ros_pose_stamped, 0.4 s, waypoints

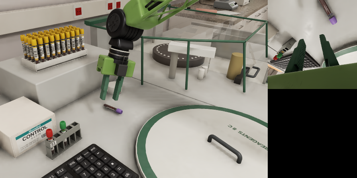R 1015 60 77, 2 30 -95, -42 -86 -28, 36. Camera 575 568 479, 49 -73 -47, -82 -58 4
pose: {position: {x: 1.0150, y: 0.0599, z: 0.0769}, orientation: {x: -0.965, y: 0.214, z: 0.023, w: 0.153}}
gripper: {position: 0.0359}

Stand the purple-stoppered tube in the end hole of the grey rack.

pose: {position: {x: 1.0134, y: 0.0173, z: 0.0514}, orientation: {x: -0.990, y: 0.066, z: -0.114, w: 0.047}}
